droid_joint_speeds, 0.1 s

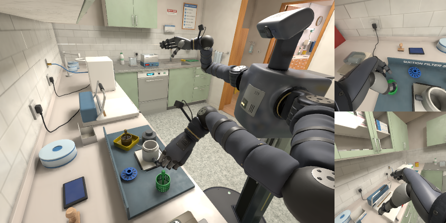R joints 72 76 -27 138 -134 89 -73, 479 -319 464, 81 28 -51, 52 -74 43, 96, tips 15 -12 123, 21 106 124, 4 106 125, -13 107 122, -28 104 102. L joints 87 52 -95 130 39 -95 143, 518 198 144, 40 -28 -87, -57 -82 0, 15, tips 15 -25 124, 15 -68 126, 7 -44 74, -10 -40 66, -21 -39 60. Torso joints 743. Camera 541 604 550, -7 -89 -46, -100 6 4

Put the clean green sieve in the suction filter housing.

[0.00, 0.00, 0.00, 0.00, 0.00, 0.00, 0.00, 0.00, 0.000, 0.000, 0.000, 0.000, 0.000, 0.000, 0.000, 0.000, 0.000, 0.000, 0.000, 0.000, 0.000, 0.000, 0.000, -0.06, 0.11, -0.04, 0.08, -0.09, 0.04, 0.01, 0.84, 0.000, 0.000, 0.000, 0.000, 0.000, 0.000, 0.000, 0.000, 0.000, 0.000, 0.000, 0.000, 0.000, 0.000, 0.000, 0.000]
